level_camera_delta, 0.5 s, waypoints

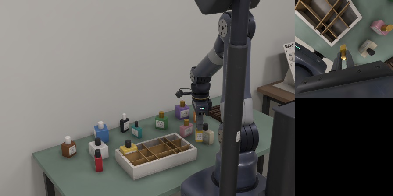R 198 769 1493, 1 100 1, -5 0 100, 14. Base. Camera 899, -1 39 92, 100 2 0

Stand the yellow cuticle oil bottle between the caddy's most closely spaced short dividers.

R450476465499569501486 B500500500
